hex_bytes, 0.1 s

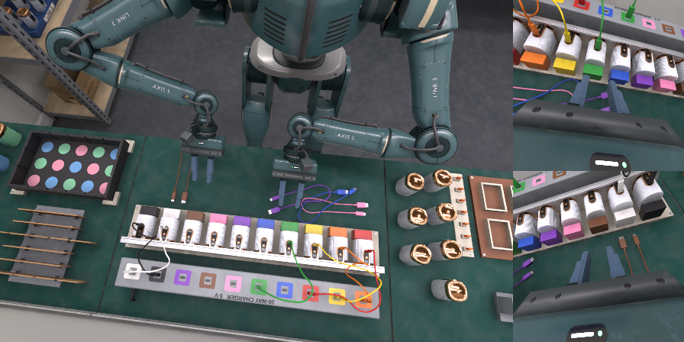R -160 747 254, -11 65 -75, -99 0 15, 30. L 84 739 179, -10 61 -78, -99 1 13, 34. Base. Camera 825, -1 94 34, 100 1 0

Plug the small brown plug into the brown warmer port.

800800800800800800BAC800800800800800800B1680B73C7FA
